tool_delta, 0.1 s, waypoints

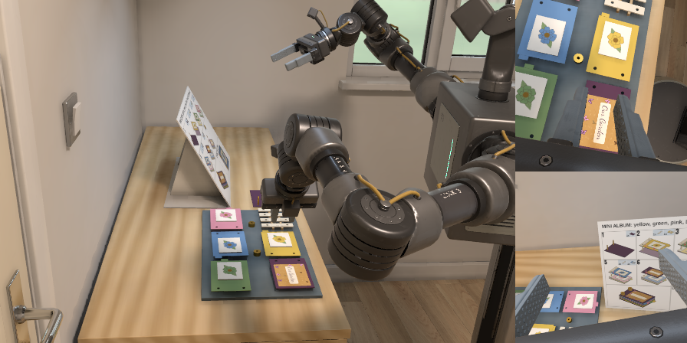R 79 248 1454, -87 42 -26, -30 -2 96, 110. L 75 507 1015, -6 82 57, 99 -1 11, 28. Base. Camera 1483, 1 37 93, 100 -4 0

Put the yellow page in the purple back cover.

R500500500 L500500500500500500500 B500500530
